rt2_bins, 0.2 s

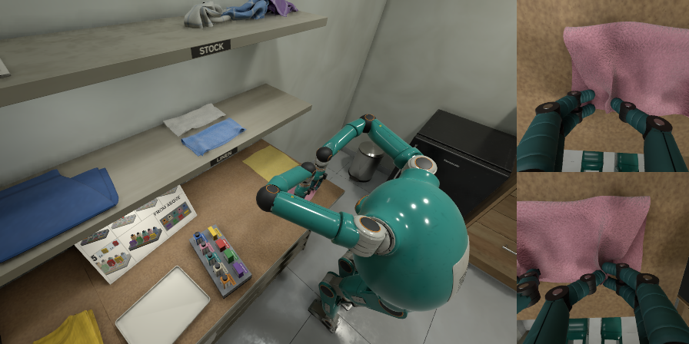R 424 -43 34, 0 0 -100, 6 -100 0, 0, tips 0 -5 143, 12 7 145, -12 6 145. L 416 88 20, 0 1 -100, 6 -100 -1, 21, tips 0 20 145, 12 -19 146, -12 -18 147. Base. Camera 48 768 949, 50 -51 -70, -68 -73 5

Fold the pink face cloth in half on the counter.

0 128 129 125 128 128 128 255 128 128 128 128 128 128 128 128 128 128 130 128 128 128 128 179 128 131 128 128 126 128 128 127 128 128 128 128
